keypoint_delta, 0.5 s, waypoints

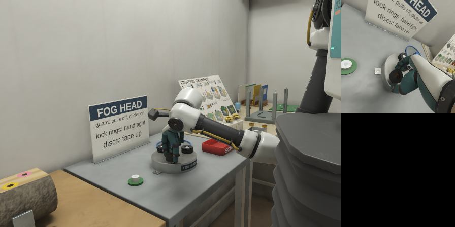R -7 320 804, 0 100 0, -38 0 92, 47, tips 15 16 124, 24 77 126, 6 78 125, -10 40 66, -21 39 60. Camera 1234, -1 21 98, 100 3 0

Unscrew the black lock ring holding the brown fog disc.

R501500501492500523506500475t500505500i500490500m500491500r500500500l501500499
